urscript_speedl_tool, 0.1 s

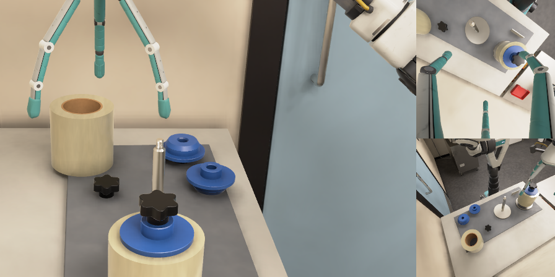R -122 360 861, 0 100 0, 15 0 -99, 175, tips 0 -96 200, 83 48 200, -83 48 200. Base. Camera 1524, 3 43 90, 100 -7 0

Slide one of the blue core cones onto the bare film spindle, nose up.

speedl(in_tool([0.010, -0.025, 0.016, 0.00, 0.00, 0.00]), a=5)
rq_move(0)
set_thumb([0.000, 0.015, 0.000])
set_index([-0.015, -0.005, 0.000])
set_middle([0.015, -0.005, 0.000])
set_base([0.000, 0.000, 0.00])
